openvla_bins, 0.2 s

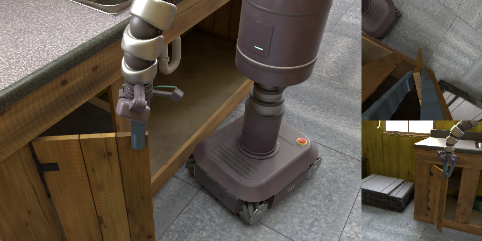R -114 61 1008, -9 75 66, 9 66 -74, 17. Camera 1416, 1 -75 -66

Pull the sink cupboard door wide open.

129 142 112 128 143 141 61
